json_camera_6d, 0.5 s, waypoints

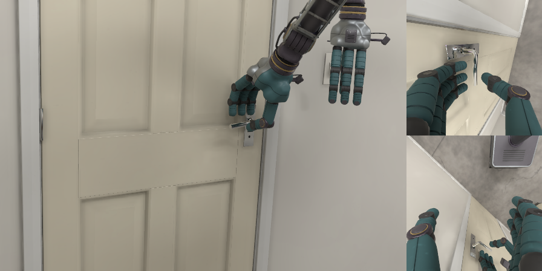R 464 -143 1780, -5 98 21, -23 19 -95, 202, tips 0 -119 232, 37 116 235, 0 116 235, -37 116 235. L 146 -61 1779, -37 62 69, 37 78 -51, 39, tips 0 35 232, 37 -32 235, 0 -33 235, -37 -33 235. Camera 1356, 5 -98 -21
{"right": {"position": [0.464, -0.143, 1.780], "rotation": [0.971, 0.096, -0.220, -0.234, 0.191, -0.953], "gripper": 0.202, "thumb": [0.000, -0.119, 0.232], "index": [0.037, 0.116, 0.235], "middle": [0.000, 0.116, 0.235], "ring": [-0.037, 0.116, 0.235]}, "left": {"position": [0.146, -0.061, 1.779], "rotation": [0.852, -0.070, 0.519, 0.371, 0.779, -0.506], "gripper": 0.039, "thumb": [0.000, 0.035, 0.232], "index": [0.037, -0.032, 0.235], "middle": [0.000, -0.033, 0.235], "ring": [-0.037, -0.033, 0.235]}}

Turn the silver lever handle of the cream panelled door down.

{"right": {"position": [0.464, -0.143, 1.781], "rotation": [0.971, 0.096, -0.220, -0.235, 0.191, -0.953], "gripper": 0.202, "thumb": [0.000, -0.119, 0.232], "index": [0.037, 0.116, 0.235], "middle": [0.000, 0.116, 0.235], "ring": [-0.037, 0.116, 0.235]}, "left": {"position": [0.141, -0.059, 1.782], "rotation": [0.851, -0.069, 0.520, 0.368, 0.785, -0.498], "gripper": 0.039, "thumb": [0.000, 0.035, 0.231], "index": [0.037, -0.033, 0.235], "middle": [0.000, -0.033, 0.235], "ring": [-0.037, -0.033, 0.235]}}
